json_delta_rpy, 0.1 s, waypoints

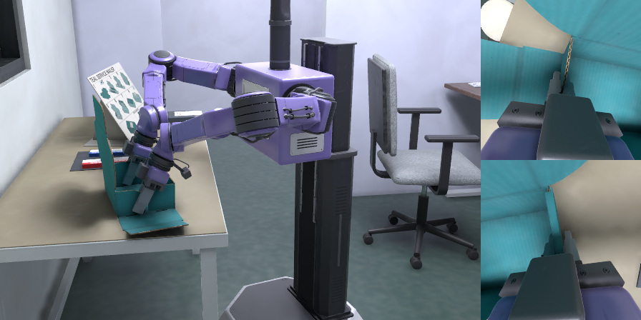R 500 -127 24, 44 -7 -90, -2 -100 7, 17. L 515 109 24, 49 -1 -87, -1 -100 0, 6. Base. Camera 757 1451 585, -35 -88 -31, -93 38 -2

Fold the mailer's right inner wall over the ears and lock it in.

{"right": {"position": {"x": 2.4, "y": -2.5, "z": -13.4}, "rotation": {"roll": -1.0, "pitch": -0.9, "yaw": 0.3}, "grip": 0.16}, "left": {"position": {"x": 0.3, "y": -0.4, "z": -5.7}, "rotation": {"roll": 0.3, "pitch": 0.2, "yaw": -0.1}, "grip": 0.01}, "base": {"forward": -0.1, "left": 0.0, "turn_left": 0.0}}
